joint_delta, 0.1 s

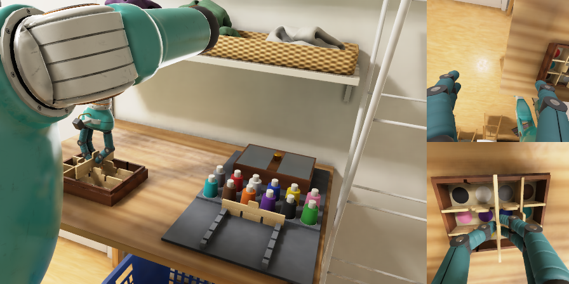R joints 105 32 -100 94 96 -59 -4, 429 17 74, -3 9 -100, 8 99 9, 0, tips 0 -9 144, 12 7 146, -12 7 146. L joints 118 86 -110 110 -75 71 -48, 441 327 209, 0 0 -100, 0 -100 0, 126, tips 0 75 145, 12 -74 147, -12 -74 147. Torso joints 459. Base. Camera -318 -494 498, 90 22 -38, 27 -96 8

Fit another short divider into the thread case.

R500496502496500498500500t500523487i500482490m500483491
